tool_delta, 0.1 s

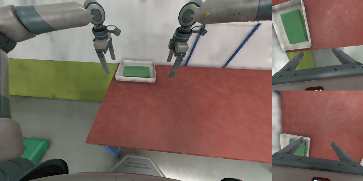R 207 308 476, 1 99 14, -10 14 -99, 128. L -161 309 511, 2 99 14, -10 14 -99, 128. Base. Head 5 47. Camera 521, 0 73 68, 100 0 0

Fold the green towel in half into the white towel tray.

done
